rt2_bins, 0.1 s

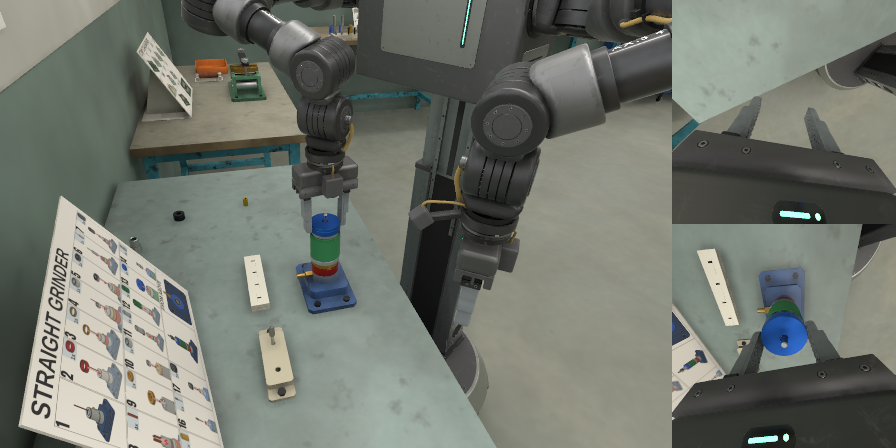R 400 -7 165, 0 0 -100, -92 39 0, 59. L 420 302 181, 0 0 -100, -94 -35 0, 62. Base. Camera 879 464 607, -61 -56 -55, -69 73 2

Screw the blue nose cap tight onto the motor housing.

0 128 128 128 127 128 98 141 128 128 128 128 128 128 112 128 128 128
